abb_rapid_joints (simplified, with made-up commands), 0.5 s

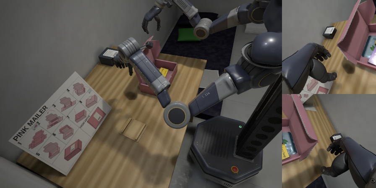R joints 10 63 -7 68 31 -100 -29, 631 -181 1033, -1 -1 -100, 79 62 -2, 52, tips 15 13 124, 21 80 125, 4 80 125, -12 81 122, -27 83 109. L joints 38 71 -52 77 67 -80 -15, 616 188 1030, 7 -1 -100, -77 63 -6, 52, tips 15 -13 125, 21 -80 126, 4 -80 125, -12 -81 121, -27 -83 109. Torso joints 566. Base. Camera 199 736 1613, 37 -54 -76, -90 -42 -14
T_ROB_R: MoveAbsJ [10.2,63.1,-7.2,68.3,30.8,-100.4,-29.4], v10, fine, tool0;
T_ROB_R: g_MoveTo 51.7;
T_ROB_R: Set_thumb [15.2,13.5,124.4];
T_ROB_R: Set_index [21.1,80.1,125.1];
T_ROB_R: Set_middle [3.8,80.3,125.4];
T_ROB_R: Set_ring [-12.3,81.2,121.7];
T_ROB_R: Set_little [-27.1,82.8,109.3];
T_ROB_L: MoveAbsJ [37.8,70.6,-51.8,77.2,66.9,-79.6,-14.5], v10, fine, tool0;
T_ROB_L: g_MoveTo 51.9;
T_ROB_L: Set_thumb [14.9,-13.4,124.6];
T_ROB_L: Set_index [20.9,-80.3,125.7];
T_ROB_L: Set_middle [4.3,-80.3,125.3];
T_ROB_L: Set_ring [-12.3,-80.7,121.4];
T_ROB_L: Set_little [-27.3,-82.7,109.4];
Set_torso [566.0];
Set_base [0.0,0.0,0.0];

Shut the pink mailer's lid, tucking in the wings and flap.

T_ROB_R: MoveAbsJ [4.3,61.7,-10.6,60.5,28.4,-94.5,-28.9], v200, fine, tool0;
T_ROB_R: Set_index [21.3,80.9,125.3];
T_ROB_R: Set_middle [3.6,81.1,125.5];
T_ROB_R: Set_ring [-12.3,81.6,121.8];
T_ROB_R: Set_little [-27.2,83.4,109.2];
T_ROB_L: MoveAbsJ [24.8,76.8,-55.5,58.9,66.9,-80.5,-13.0], v150, fine, tool0;
T_ROB_L: g_MoveTo 51.8;
T_ROB_L: Set_thumb [14.9,-13.5,124.6];
T_ROB_L: Set_index [20.9,-80.5,125.7];
T_ROB_L: Set_middle [4.4,-80.1,125.3];
T_ROB_L: Set_ring [-12.3,-80.5,121.4];
T_ROB_L: Set_little [-27.6,-82.2,108.7];
Set_base [-0.2,0.2,0.0];
